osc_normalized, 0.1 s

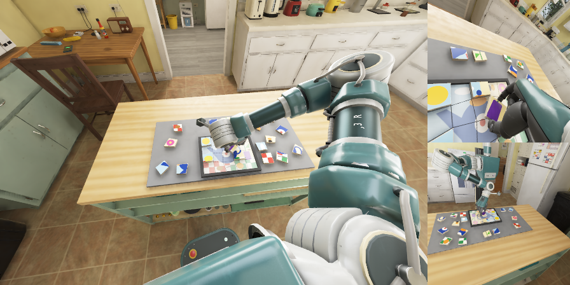R 434 -218 57, -1 0 -100, 57 -82 -1, 26, tips 15 19 125, 15 74 125, 6 45 63, -10 43 56, -22 41 51. Base. Camera 123 -27 576, 55 -19 -81, -33 -94 0

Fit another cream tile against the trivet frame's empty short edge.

[-0.057, -0.078, -0.005, 0.000, 0.005, 0.220, 0.79, 0.000, 0.000, 0.000, 0.000, 0.000, 0.000, 0.000, 0.000, 0.000, 0.000, 0.000, 0.000, 0.000, 0.000, 0.000, 0.000, 0.000, 0.000]
